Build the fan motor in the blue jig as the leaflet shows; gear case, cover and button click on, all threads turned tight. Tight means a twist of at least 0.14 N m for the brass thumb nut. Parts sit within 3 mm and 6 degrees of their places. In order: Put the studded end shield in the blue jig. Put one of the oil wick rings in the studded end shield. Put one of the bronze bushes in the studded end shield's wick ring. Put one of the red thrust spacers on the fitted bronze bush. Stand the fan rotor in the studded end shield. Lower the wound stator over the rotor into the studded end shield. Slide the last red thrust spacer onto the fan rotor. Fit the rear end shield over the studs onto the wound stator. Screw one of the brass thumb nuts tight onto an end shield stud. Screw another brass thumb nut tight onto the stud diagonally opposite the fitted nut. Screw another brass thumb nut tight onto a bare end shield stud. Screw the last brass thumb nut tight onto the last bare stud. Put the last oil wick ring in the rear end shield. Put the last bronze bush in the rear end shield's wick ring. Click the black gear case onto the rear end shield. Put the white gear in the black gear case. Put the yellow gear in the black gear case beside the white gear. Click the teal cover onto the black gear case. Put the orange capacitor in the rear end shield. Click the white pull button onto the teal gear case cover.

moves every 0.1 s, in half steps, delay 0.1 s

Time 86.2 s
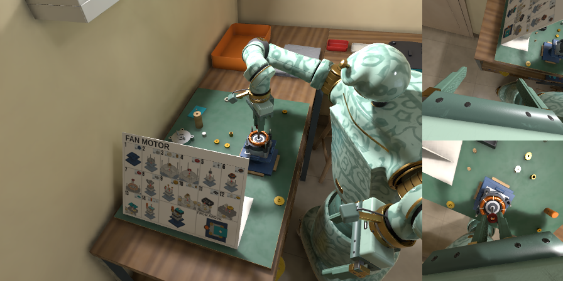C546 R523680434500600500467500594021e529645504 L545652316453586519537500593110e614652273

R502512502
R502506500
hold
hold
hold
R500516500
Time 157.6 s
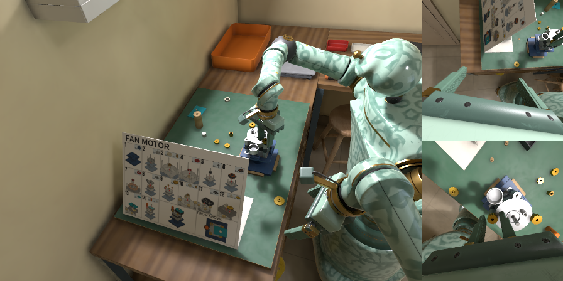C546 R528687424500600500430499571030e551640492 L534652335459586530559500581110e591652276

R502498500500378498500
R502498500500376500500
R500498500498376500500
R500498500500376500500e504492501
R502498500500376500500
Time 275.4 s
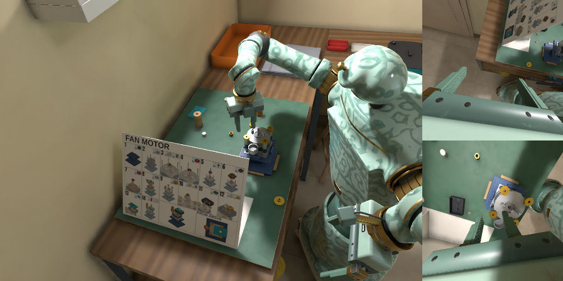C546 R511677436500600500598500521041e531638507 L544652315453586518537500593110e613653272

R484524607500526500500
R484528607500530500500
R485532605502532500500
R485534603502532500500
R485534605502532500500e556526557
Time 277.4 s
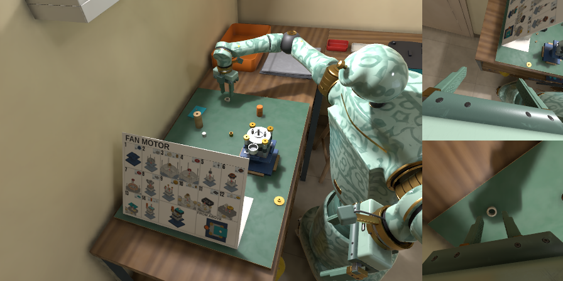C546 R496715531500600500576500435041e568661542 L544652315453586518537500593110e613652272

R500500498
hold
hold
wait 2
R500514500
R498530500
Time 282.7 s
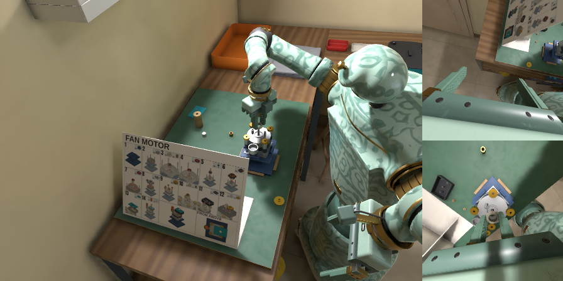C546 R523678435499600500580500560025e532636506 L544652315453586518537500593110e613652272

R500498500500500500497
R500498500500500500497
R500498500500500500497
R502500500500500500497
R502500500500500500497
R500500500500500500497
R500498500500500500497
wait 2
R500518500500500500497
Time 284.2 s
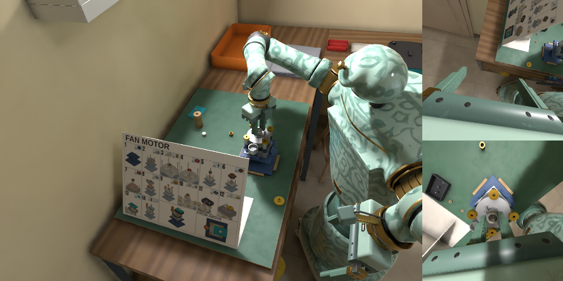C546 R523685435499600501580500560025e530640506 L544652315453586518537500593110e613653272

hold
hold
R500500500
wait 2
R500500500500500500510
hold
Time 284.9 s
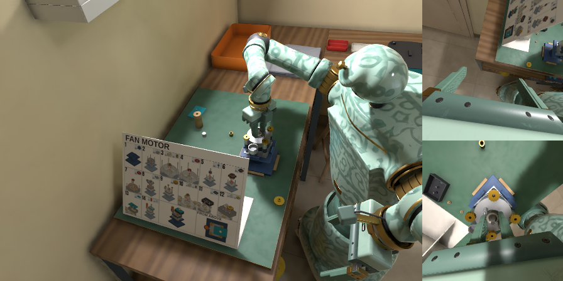C546 R523687435499600501580501560025e530641506 L544652315453586518537500593110e613653272

hold
hold
R502488500
R502466500
R500446502
R497436508
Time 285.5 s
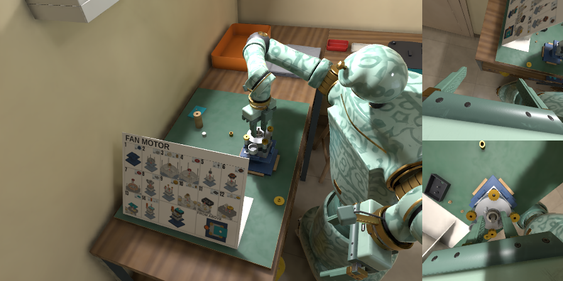C546 R523685435499600501580501560035e530640506 L544652315453586518537500593110e613653272

R484452524
R468484550
R456520568500498498500
R451546576
R451560574500498500500
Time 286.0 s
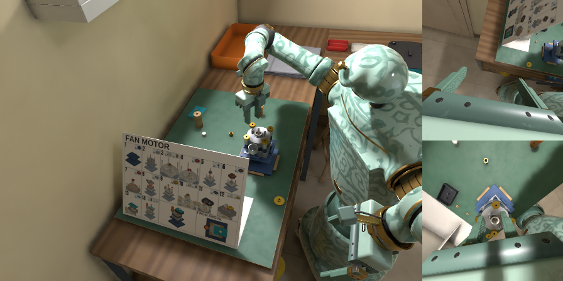C546 R516679445499600500579500561035e537639515 L544652315453586518537500593110e613653272

R453568572
R455574570500496500500
R458578567
R461582561
R464584555
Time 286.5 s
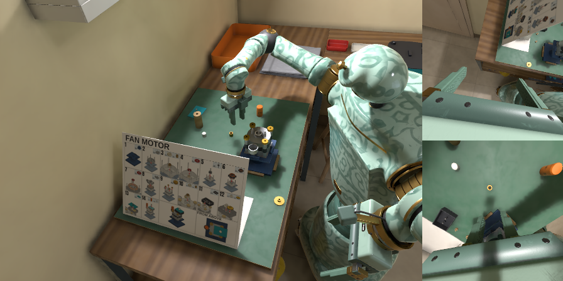C546 R504695462500600500578500563035e541648524 L544652315453586518537500593110e613653272

R472578542502498502500e512526516
R485562522e505516507
R495536507e500516502
R500516502500500500500e500510502
hold
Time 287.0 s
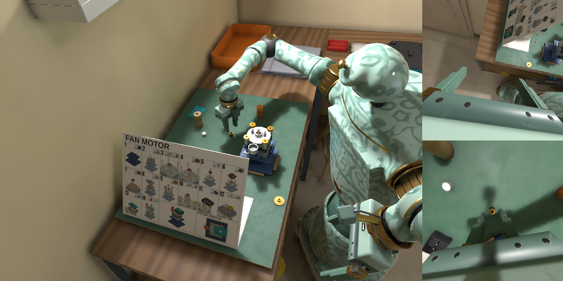C546 R498713470500600500577500563035e543655527 L544652315453586518537500593110e614652272

hold
hold
hold
hold
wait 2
R500516500
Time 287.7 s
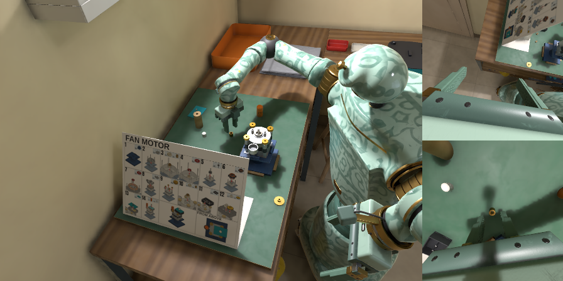C546 R498713471500600500577500563035e544655527 L544652315453586518537500593110e613652272

R498532498
R498538498
R500530500
R502518500
hold
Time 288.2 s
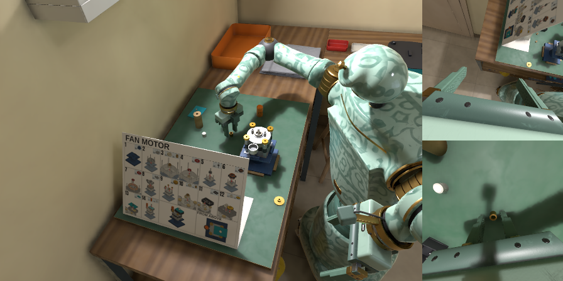C546 R498721470500600500577500563035e543658527 L544652315453586518537500593110e613652272

hold
hold
R502498500500500500494
hold
R500498500500500500494
hold
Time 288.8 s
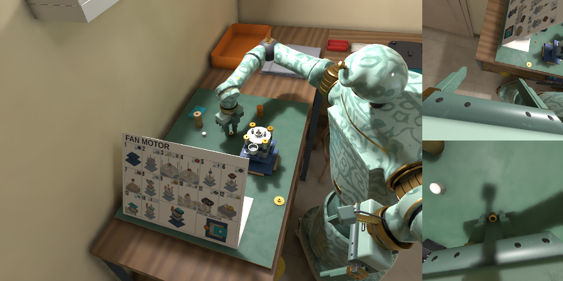C546 R498721470500600500577500563025e543658527 L544652315453586518537500593110e613652272

R500500500500500500494
hold
R502500502500500500494
hold
R502498500500500500495
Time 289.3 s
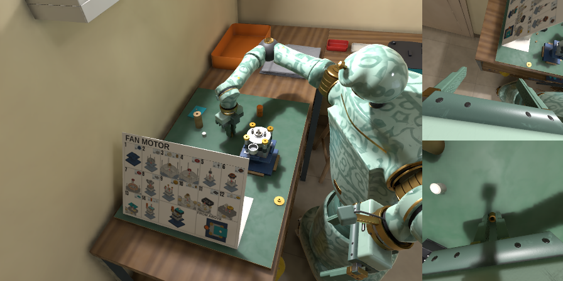C546 R498721470500600500577500563015e543659527 L544652315453586518537500593110e613652272

hold
R502484498500500500495
R505460497500498500504
R516432488500492500500
R532410474500484500500
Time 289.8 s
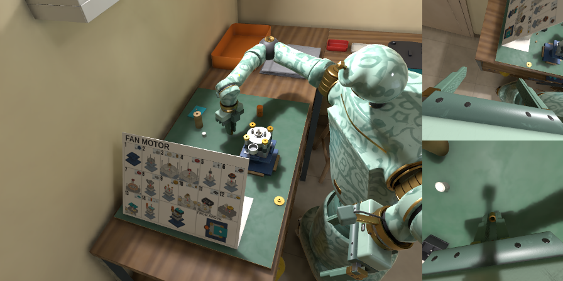C546 R499716470500600500577500564015e543657527 L544652315453586518537500593110e613653272

R544400464500476500500
R548400461500472500500
R553404457500470498500
R555406455500470498500e497448481
R558408452500470498500e496442475
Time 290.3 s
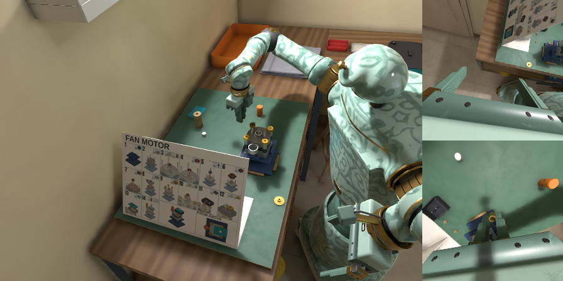C546 R510691461500600500560500580015e543647525 L544652315453586518537500593110e613652272

R562410448500470500500
R564426449500474500500
R560448452500480498500
R546478462500486498500
R527512478498492498500
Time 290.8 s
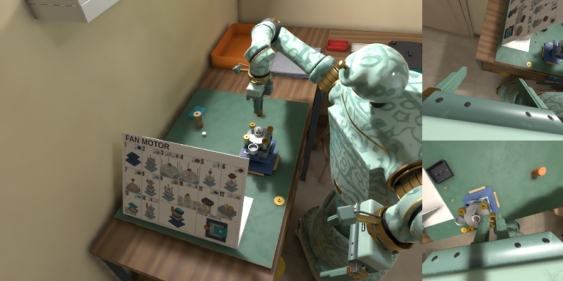C546 R525673448499600501541499591015e541634518 L544652315453586518537500593110e614652272

R514526490
hold
R502504500
hold
hold
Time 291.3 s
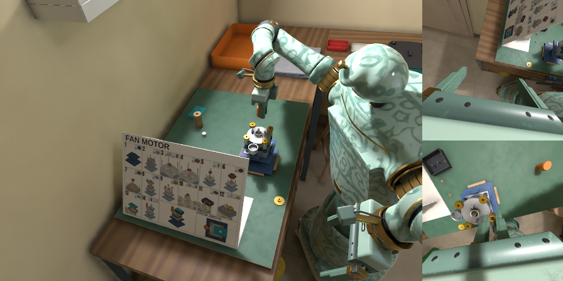C546 R528676446500600500540500592015e540635517 L544652315453586518537500593110e613652272

R500498500
hold
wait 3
R493500481
R485500461
R479500446
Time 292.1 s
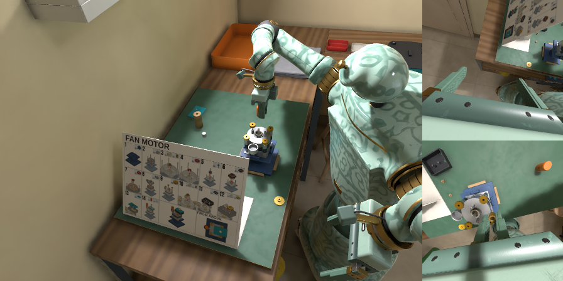C546 R527676445500600500540500592015e539635515 L544652315453586518537500593110e614652272

R479500446
R487506464
R494514483
R499516496
R500514500
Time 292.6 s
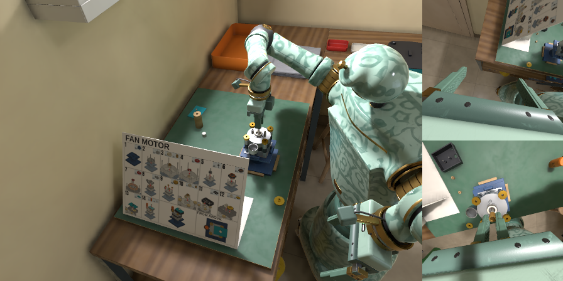C546 R523678435500600500540500592015e532635506 L544652315453586518537500593110e613652272

hold
hold
hold
R502512500
R500524500
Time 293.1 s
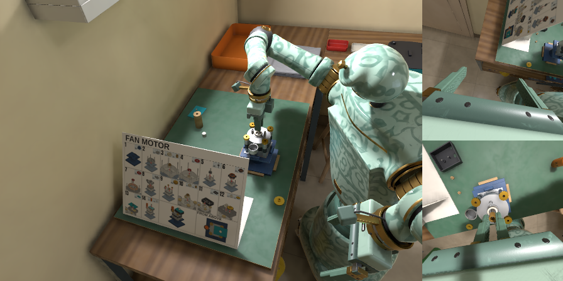C546 R523680435500600500540500592015e532635506 L544652315453586518537500593110e614652272

R500526500
R502518500
R502516500
R500514500
R500510500
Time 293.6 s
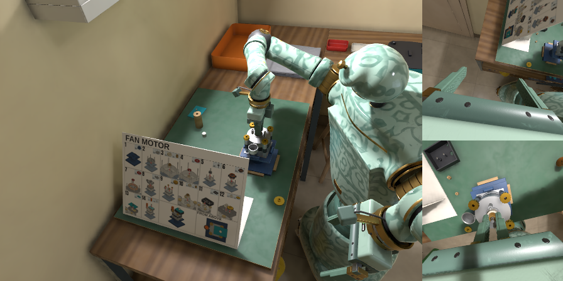C546 R523686434500600500540500592015e531638506 L544652315453586518537500593110e614652272

hold
hold
R502502502500500500540
R502502502500500500540
R502502500500500500540
R500500500500500500525
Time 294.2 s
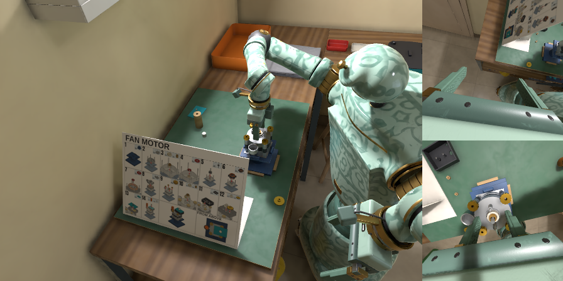C546 R523686435500600500539500592054e531639506 L544652315453586518537500593110e614652272

hold
hold
R502488500
R502466500
R496448499
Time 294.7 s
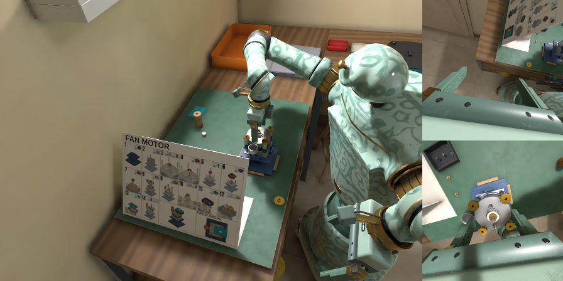C546 R523685435500600500540500592078e531639506 L544652315453586518537500593110e614652272

R488444498
R466464497
R436496495
R414530494500508500500
R404552492500522500500
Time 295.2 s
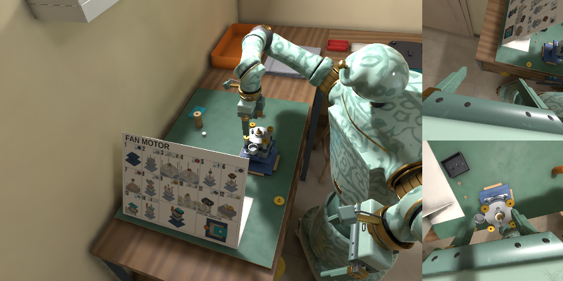C546 R514677434500600500540500592078e532633504 L544652315453586518537500593110e614652272

R408562491500546502500
R416564492500572502500
R422564493500592502500
R426564493502598502500
R428566494502600502500
